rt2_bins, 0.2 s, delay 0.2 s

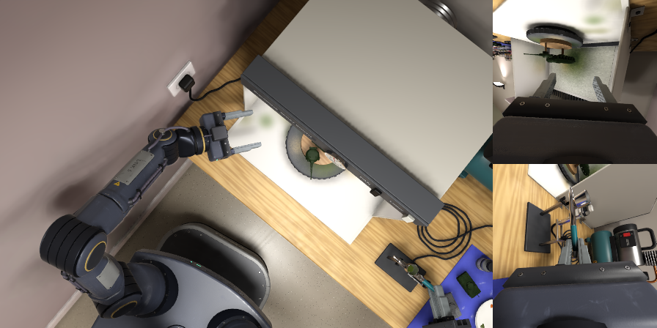R 454 -495 107, 76 54 -36, 47 -8 88, 11. L 579 96 128, 66 -69 -31, 72 69 0, 72. Camera 423 17 1190, 7 4 -100, 49 -87 0

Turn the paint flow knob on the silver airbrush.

0 121 136 134 123 129 126 254 128 128 128 128 128 128 87
